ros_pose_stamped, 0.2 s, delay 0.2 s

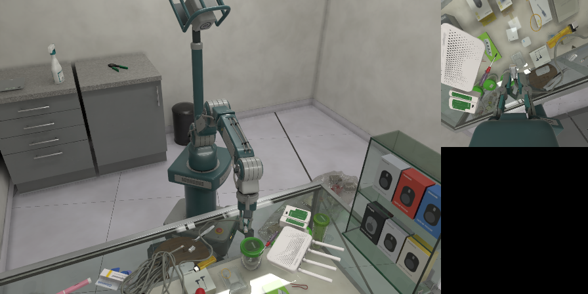R 392 -549 122, 3 -16 -99, -95 -32 2, 11. Base. Camera 587 -1352 937, -28 80 -53, 94 33 0
pose: {position: {x: 0.3917, y: -0.5487, z: 0.1219}, orientation: {x: 0.809, y: -0.582, z: 0.061, w: 0.058}}
gripper: {position: 0.0107}
base: {forward: 0.0000, left: 0.0000, turn_left: 0.000}

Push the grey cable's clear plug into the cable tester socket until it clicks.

pose: {position: {x: 0.3483, y: -0.5441, z: 0.2384}, orientation: {x: 0.741, y: -0.644, z: 0.135, w: 0.135}}
gripper: {position: 0.0004}
base: {forward: 0.0000, left: 0.0002, turn_left: 0.000}
